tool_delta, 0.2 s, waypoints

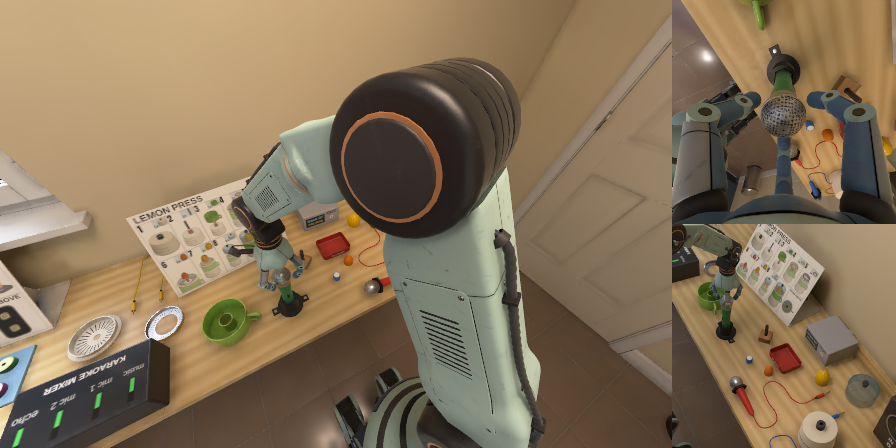R -152 545 325, 0 100 0, 43 0 90, 60, tips 0 -38 147, 33 19 147, -33 19 146. Base. Camera 734, 0 72 69, 100 0 0

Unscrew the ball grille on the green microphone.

R500500500500500555489t500505499i494496499m505497499 B500500500
